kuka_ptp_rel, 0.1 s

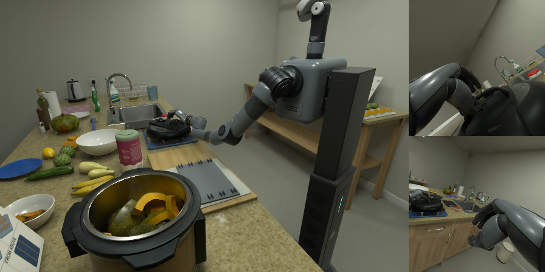R joints 0 59 22 113 95 -60 -7, 557 -365 320, 27 46 -84, 85 30 44, 27, tips 17 25 124, 25 68 125, 6 68 125, -13 40 67. L joints 27 21 -21 56 -91 -33 123, 777 258 133, 81 23 -54, -53 -14 -84, 29, tips 17 -24 124, 26 -69 124, 6 -70 125, -15 -70 121. Torso joints 806. Base. Camera -422 993 598, 71 -59 -39, -64 -76 -2

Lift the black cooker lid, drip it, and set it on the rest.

R: PTP_REL {A1 0.12, A2 0.02, A3 -0.14, A4 -0.12, A5 -0.02, A6 0.02, A7 -0.02}
R: GRIP(26.9)
L: PTP_REL {A1 -3.40, A2 -1.43, A3 1.68, A4 6.28, A5 3.79, A6 0.48, A7 -7.44}
L: GRIP(29.7)
